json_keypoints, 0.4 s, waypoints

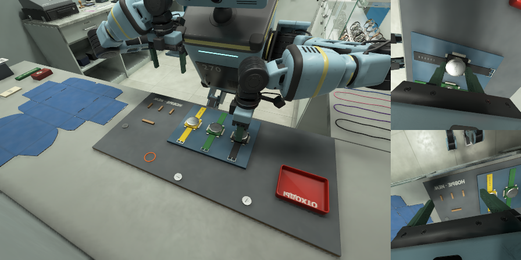R 342 -129 180, 0 0 -100, 0 100 0, 110. L 442 192 53, 0 -1 -100, 100 4 0, 46. Base. Camera 869 262 493, -61 -35 -71, -45 89 -5
{"right": {"points": [341.5, -129.5, 299.9, 341.5, -194.5, 179.9, 341.5, -64.5, 179.9]}, "left": {"points": [442.2, 193.5, 173.3, 475.2, 193.5, 53.3, 409.3, 190.7, 53.3]}, "base": [0.0, 0.0, 0.000]}

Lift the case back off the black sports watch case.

{"right": {"points": [341.4, -129.4, 299.8, 341.5, -194.4, 179.8, 341.5, -64.4, 179.8]}, "left": {"points": [432.6, 187.1, 177.2, 460.5, 185.2, 57.2, 404.6, 188.2, 57.3]}}
